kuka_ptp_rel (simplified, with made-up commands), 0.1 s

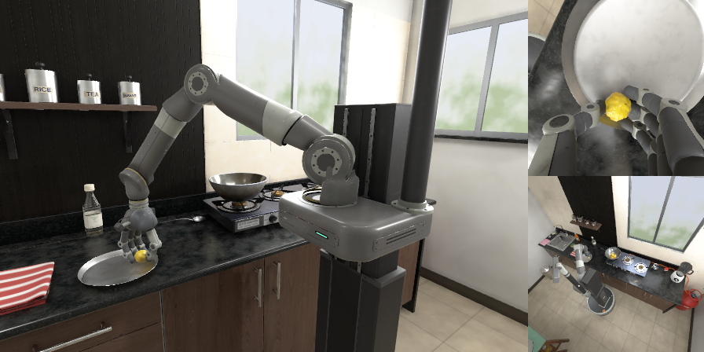R joints 53 56 1 85 -13 44 -9, 433 -496 864, 0 -1 -100, 58 -82 1, 35, tips 0 -27 176, 30 21 177, 0 31 179, -30 20 177. Torso joints 856. Base. Camera 585 495 1346, -54 -81 -21, -83 55 1

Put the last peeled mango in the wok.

PTP_REL {A1 -0.26, A2 0.45, A3 -0.26, A4 -2.17, A5 -1.09, A6 4.33, A7 -1.30}
GRIP(19.7)
